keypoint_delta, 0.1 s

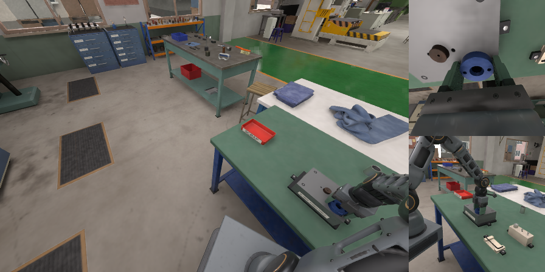R 543 597 166, 0 100 0, 57 0 -82, 59. Base. Camera 684, 0 73 68, 100 0 0

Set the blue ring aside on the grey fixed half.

R500500500491500513509500487 B500500500
